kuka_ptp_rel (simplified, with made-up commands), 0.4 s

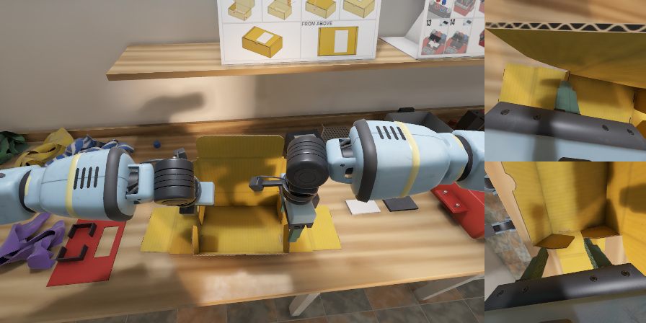R joints 108 32 -103 110 83 -77 -15, 427 -112 93, 0 0 -100, 100 8 0, 69. L joints 96 34 -94 113 48 -80 84, 495 117 83, 43 -1 -90, -1 -100 1, 0. Torso joints 453. Base. Head 0 46. Camera 164 0 571, 70 0 -71, 0 -100 0

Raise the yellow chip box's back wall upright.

R: PTP_REL {A1 -1.03, A2 -1.10, A3 0.01, A4 -4.12, A5 -0.10, A6 0.65, A7 -2.87}
L: PTP_REL {A1 0.02, A2 -0.02, A3 0.02, A4 -0.08, A5 0.04, A6 0.02, A7 -0.06}
